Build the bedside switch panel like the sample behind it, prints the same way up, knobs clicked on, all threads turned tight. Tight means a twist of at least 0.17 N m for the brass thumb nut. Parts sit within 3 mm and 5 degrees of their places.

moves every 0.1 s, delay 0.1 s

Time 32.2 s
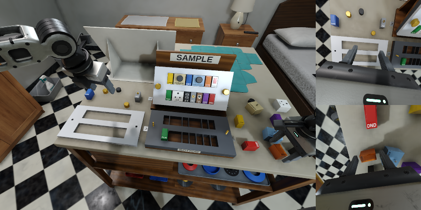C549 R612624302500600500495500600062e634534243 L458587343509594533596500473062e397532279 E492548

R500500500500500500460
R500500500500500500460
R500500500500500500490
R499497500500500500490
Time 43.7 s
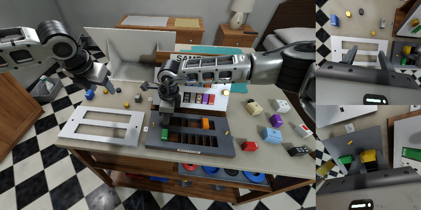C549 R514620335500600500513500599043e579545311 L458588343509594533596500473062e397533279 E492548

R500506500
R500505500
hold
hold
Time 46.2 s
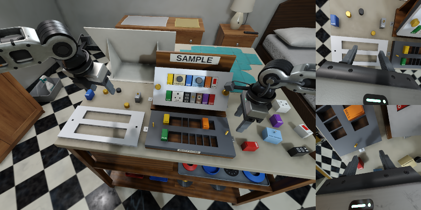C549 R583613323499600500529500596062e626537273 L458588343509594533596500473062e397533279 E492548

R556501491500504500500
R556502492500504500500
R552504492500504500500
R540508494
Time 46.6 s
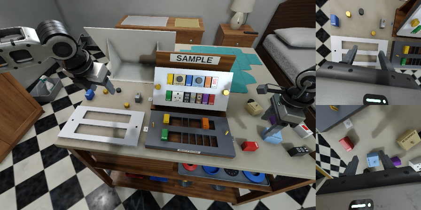C549 R607614319499600500533500594062e632535257 L458588343509594533596500473062e397533279 E492548

R525510496500502499500
R512507498
hold
hold
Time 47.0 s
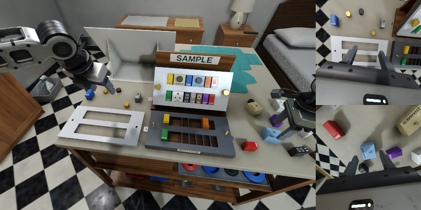C549 R616617318500600500536500593062e633535253 L458588343509594533596500473062e397533279 E492548

hold
hold
hold
R499500501
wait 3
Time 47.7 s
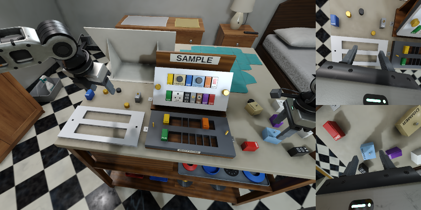C549 R616617318500600500536500593062e633535253 L458588343509594533596500473062e397533279 E492548

R501509500
R501518500500501501500
R501521499
R500517499
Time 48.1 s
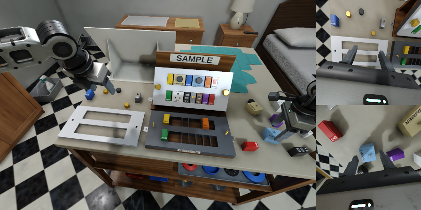C549 R616621318499600500537500593062e633535254 L458588343509594533596500473062e397533279 E492548

R500509500
R500503500
hold
hold
hold
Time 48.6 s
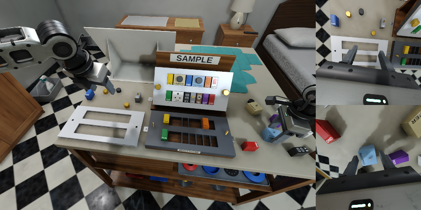C549 R616625318499600500537500593062e632536256 L458588343509594533596500473062e397533279 E492548

R500500500500500500460
R500500500500500500460
R500500500500500500460
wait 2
R500500500500500500460
R500498500500500500490
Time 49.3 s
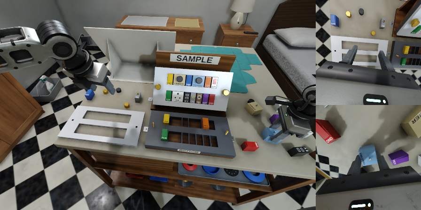C549 R616625318499600500537500593043e632536256 L458588343509594533596500473062e397533279 E492548

R499487500500500500490
R495474501500500500490
R483465503500498500500
R469464505499496500500
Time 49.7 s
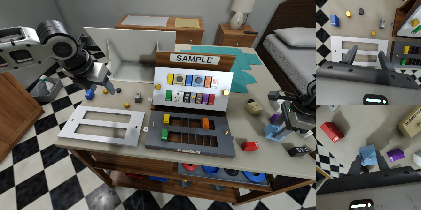C549 R614618318499600500536500593043e633535254 L458588343509594533596500473062e397533279 E492548

R457474508499495499500
R448488509500495499500
R444497510500495500500
R443500510500495501500e487499539
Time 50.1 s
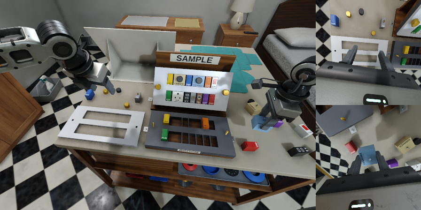C549 R595609322501600500530500596043e631535260 L458588343509594533596500473062e397533279 E492548

R443500509500495501500e483497541
R444499510500495500500
R444501509500495500500
R443501510500494500500
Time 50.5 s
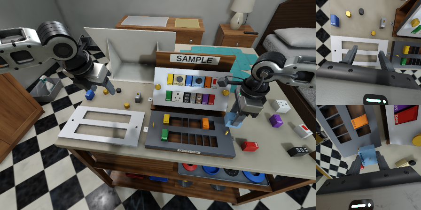C549 R571609326501600500522500597043e624536277 L458589343509594533596500473062e397533279 E492548

R444501509500494500500
R446502509500495500500e464502538
R458507507500497501500
R472510505500498501500
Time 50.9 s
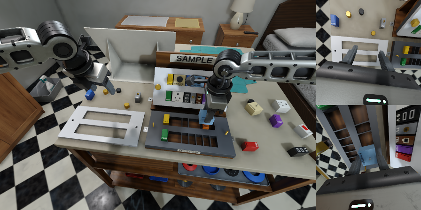C549 R548610330501600499515501599043e611538294 L458589343509594533596500473062e397533279 E492548

R487508502
R495503501501499500500
hold
hold
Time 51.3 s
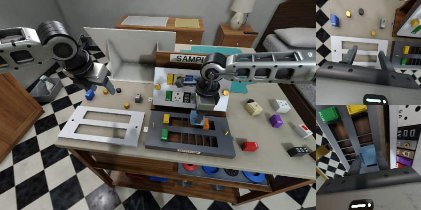C549 R543613331501600500513500599043e605539299 L458589343509594533596500473062e397533279 E492548

hold
hold
R501499500
R502499500
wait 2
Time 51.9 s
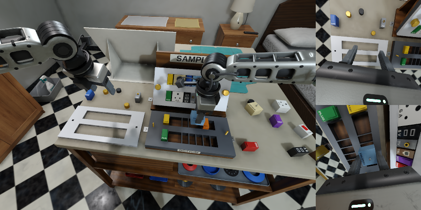C549 R543612331501600500513500599043e605539299 L458589343509594533596500473062e397533279 E492548

hold
R500501500
R499504500
R499506499
R500506499
R500506500
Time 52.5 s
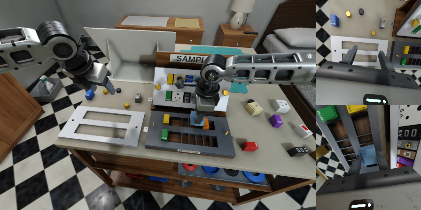C549 R543614331501600500513500599043e605540299 L458589343509594533596500473062e397533279 E492548

R500506500
R500506500
R500505500
R500505500
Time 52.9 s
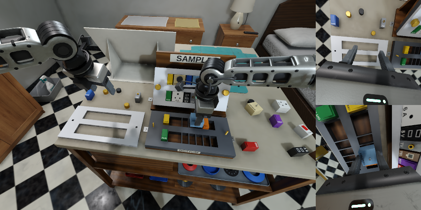C549 R543616331501600500513500599043e605541299 L458589343509594533596500473062e397533279 E492548

R500506500
R500506500
R501506500
R501506500
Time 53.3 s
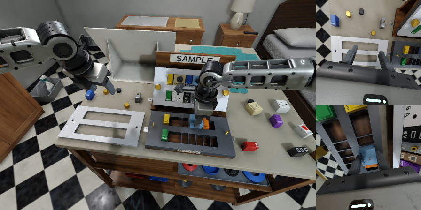C549 R543619331500600500513500599043e604542299 L458589343509594533596500473062e397533279 E492548

R501506499
R501506499
R501506500
R501506500
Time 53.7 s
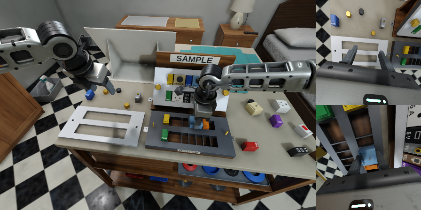C549 R543621331500600500513500599043e604543299 L458589343509594533596500473062e397533279 E492548

R501506500
hold
R500500500500500500500
hold
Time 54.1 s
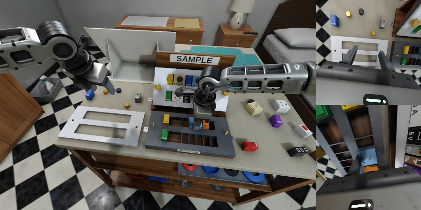C549 R543623331500600500513500599043e604544300 L458589343509594533596500473062e397533279 E492548

hold
hold
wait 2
R501500500500500500519
hold
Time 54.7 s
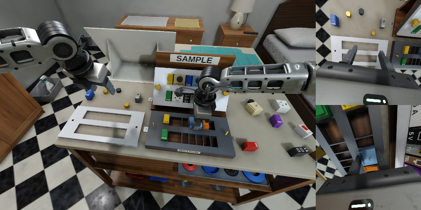C549 R543623331500600500513500599043e604544299 L458589343509594533596500473062e397533279 E492548

hold
hold
R500499500
R504491499
R510481498500501499500
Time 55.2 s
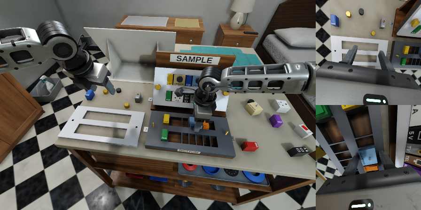C549 R543623331500600500513500599062e604544299 L458589343509594533596500473062e397533279 E492548

R524478494500508499500
R540481489500518500500
R550488487500524501500
R553495486500526500500
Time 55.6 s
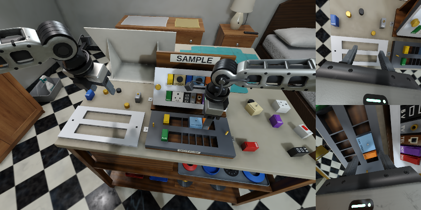C549 R553615328501600500525500597062e613540292 L458589343509594533596500473062e397533279 E492548

R554499486499526500500
R554500487499526500500
R554500492500526500500
R554500499500526499500
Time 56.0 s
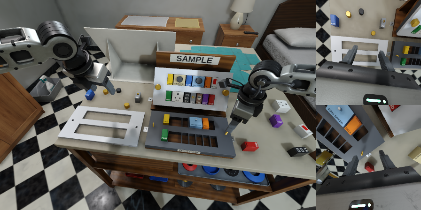C549 R576613322500600499560501580062e626538274 L458589343509594533596500473062e397533279 E492548

R552500510500526499500
R549501521500526500500
R544502531500526500500
R537503539500525499500
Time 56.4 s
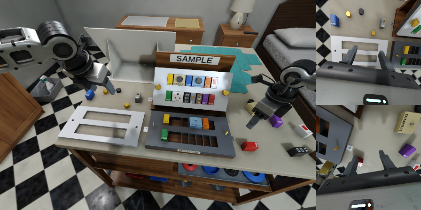C549 R598613326500600500586500552062e630537265 L458589343509594533596500473062e397533279 E492548

R527507535500520499500e490500525
R517511524500513500500e491501519
R509509513501507500500
hold
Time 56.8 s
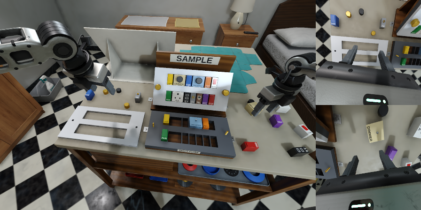C549 R611616339500600499597501524062e626537273 L458589343509594533596500473062e397533279 E492548

hold
hold
hold
hold
